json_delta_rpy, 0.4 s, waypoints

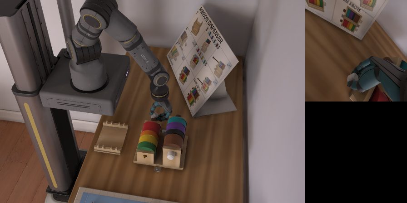R 324 -38 39, -53 0 -85, 85 0 -53, 17, tips 12 23 105, 17 53 105, 3 52 105. Base. Camera 480 -948 1024, -13 70 -70, 98 18 0

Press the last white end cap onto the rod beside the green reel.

{"arm": {"position": {"x": 0.1, "y": -8.3, "z": -0.4}, "grip": 0.02, "thumb": {"thumb_x": 1.9, "thumb_y": 16.8, "thumb_z": -4.7}, "index": {"index_x": -0.3, "index_y": -10.6, "index_z": -3.3}, "middle": {"middle_x": 0.9, "middle_y": -6.0, "middle_z": -2.0}}, "base": {"forward": 0.6, "left": -0.1, "turn_left": 0.0}}
